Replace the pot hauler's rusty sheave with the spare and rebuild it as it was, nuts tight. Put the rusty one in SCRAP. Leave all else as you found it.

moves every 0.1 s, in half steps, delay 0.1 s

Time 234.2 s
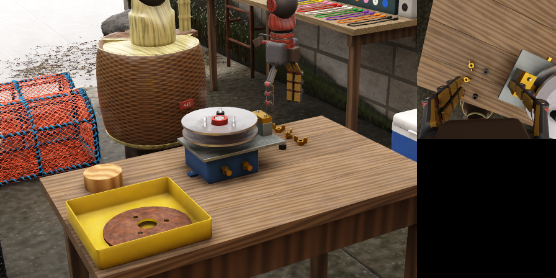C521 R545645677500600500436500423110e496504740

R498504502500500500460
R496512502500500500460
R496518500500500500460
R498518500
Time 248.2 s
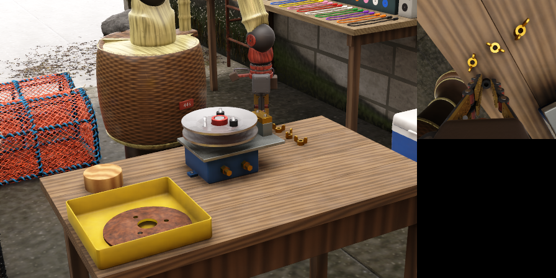C521 R532673705500600500492500400020e500510742

hold
hold
hold
R496480500
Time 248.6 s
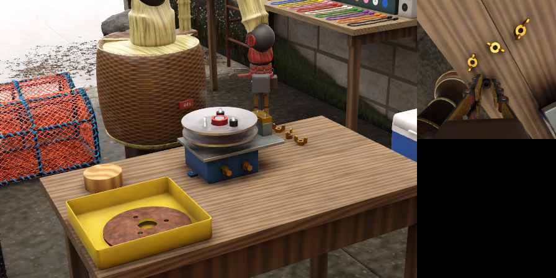C521 R532673705500600500492500400020e500510742

R496462500
R498452500
R498458502
R498476502
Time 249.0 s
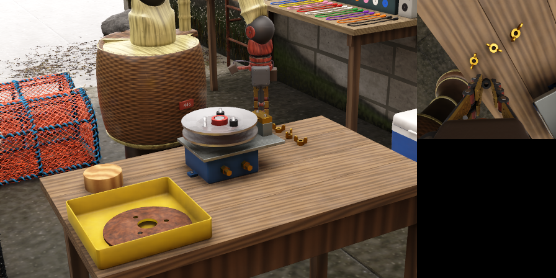C521 R532666705500600499492499400020e498505746

R498490500
hold
hold
R498480500
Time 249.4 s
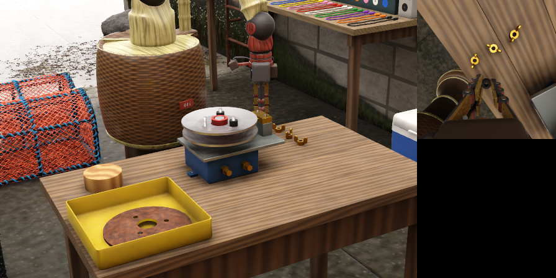C521 R532665705500600500492500400020e497504746

R496460502500498500500
R496430502500494500500
R496408502500490500500
R496386498500488500500
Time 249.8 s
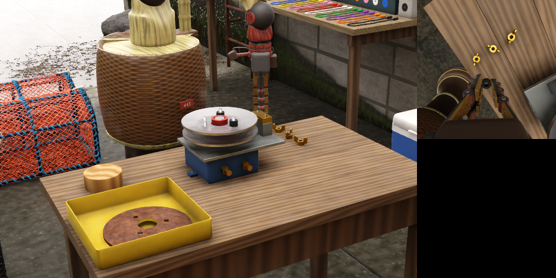C521 R532652705500600499496499400020e492496752

R491378491502486500500
R483390476502484500500
R470412460502482500500
R457438439502476502500
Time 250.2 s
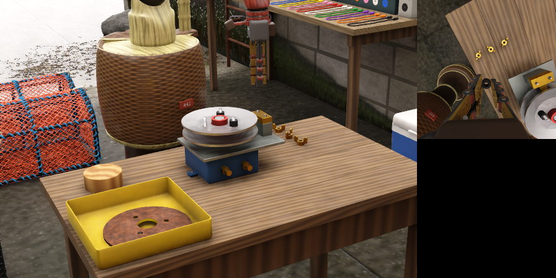C521 R529630700501600500507500400020e482486759

R445456419500472502500
R432478404500470502500
R424490393498468500500
R420496388498466500500
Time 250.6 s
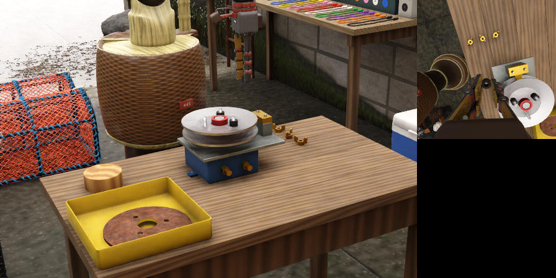C521 R516625681501600501529501404020e476487752

R420498386498466502500
R420498388498466502500
R424498391498466502500
R431498402498470502500
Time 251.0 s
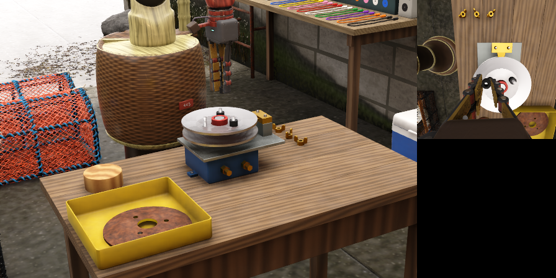C521 R500625657501600501552501414020e470494739

R441502417496474502500
R460510443496482500500
R476520467498488500500
R489528487498492502500
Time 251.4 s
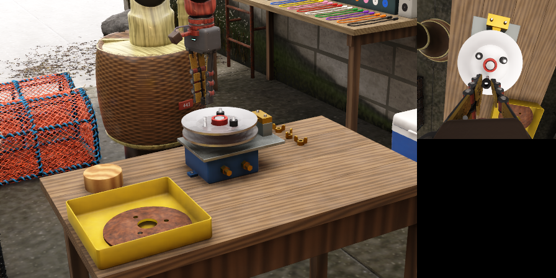C521 R490627644501600501563500423020e467500730

R498532498
R502528504
R502520504
R500514502
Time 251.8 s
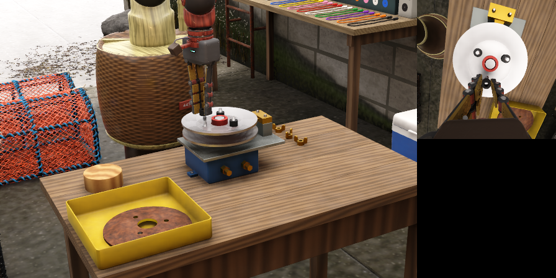C521 R490634643500600500565500424020e468503727

R500512502
hold
hold
R500506500
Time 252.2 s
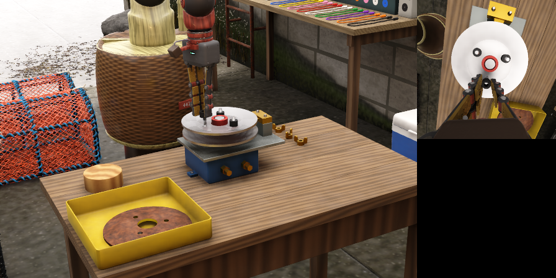C521 R490634643500600500565499424020e468503727

R500504498
R502502498
R504502504
R503502508
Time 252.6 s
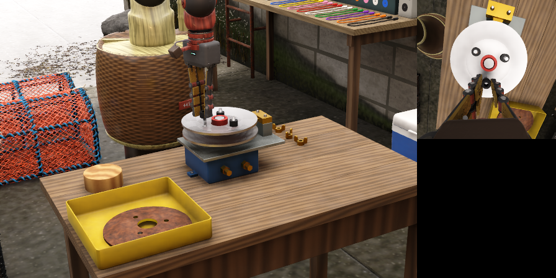C521 R490634642500600500565500424020e468504726

R501502512
R497502512
R495502511
R493502507
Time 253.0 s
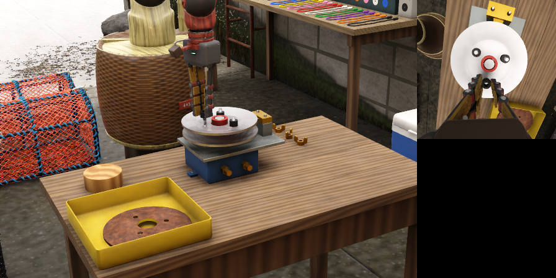C521 R490634643500600500565499424020e468503727

R492502503
R492500499
R494500497
R496500496
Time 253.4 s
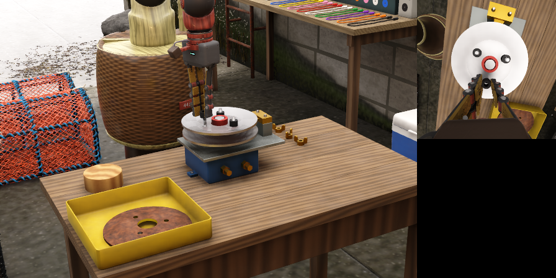C521 R490634643501600500565500424020e467503727

R498500496
R498502498
R498504502
R498506502
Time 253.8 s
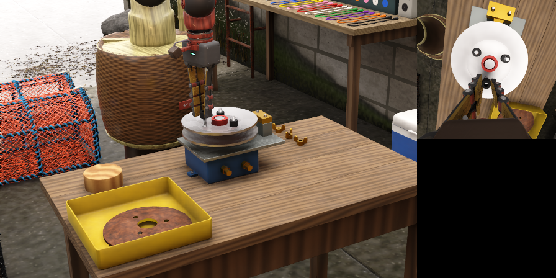C521 R490634643501600500565500424019e468504726

R498508504
hold
hold
R502506502
R504502500
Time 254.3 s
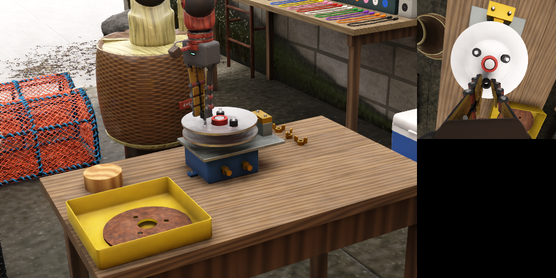C521 R490634643500600500565500424019e468504726

R504500504
R501494508
R497494510
R493494509
